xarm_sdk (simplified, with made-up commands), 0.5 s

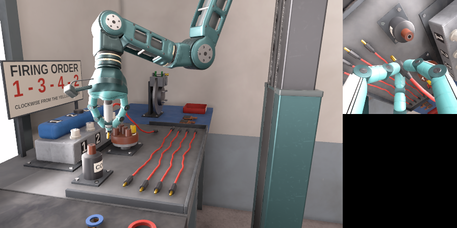R 377 239 959, 17 -29 -94, 37 -86 34, 10, tips 0 -9 149, 14 8 152, -14 8 152. Base. Camera 98 814 1130, 19 -96 -22, -98 -19 2
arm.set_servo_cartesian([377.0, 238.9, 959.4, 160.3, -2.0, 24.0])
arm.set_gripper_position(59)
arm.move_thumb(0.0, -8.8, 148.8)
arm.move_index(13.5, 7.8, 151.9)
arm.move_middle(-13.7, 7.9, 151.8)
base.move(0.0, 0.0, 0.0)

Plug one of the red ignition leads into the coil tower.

arm.set_servo_cartesian([404.6, 250.0, 964.2, 140.4, 0.2, 29.6])
arm.set_gripper_position(0)
arm.move_thumb(0.0, -7.0, 147.4)
arm.move_index(1.6, 0.4, 145.4)
arm.move_middle(-1.6, 0.4, 145.3)
base.move(-0.1, 0.0, 0.0)
